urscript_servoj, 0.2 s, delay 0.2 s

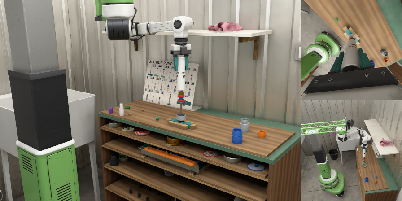R joints -43 85 87 124 -88 -96 39, 652 -99 326, -1 1 -100, 87 -50 -1, 42. Torso joints 550. Base. Camera -674 -1124 607, 70 66 -26, 68 -73 -3
servoj([-0.7575, 1.4764, 1.5101, 2.1648, -1.5302, -1.6799, 0.6864])
rq_move(141)
set_torso([0.550])
set_base([0.000, 0.000, 0.0000])

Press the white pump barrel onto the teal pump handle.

servoj([-0.7654, 1.4329, 1.5867, 2.1601, -1.4493, -1.6393, 0.6974])
rq_move(168)
set_torso([0.551])
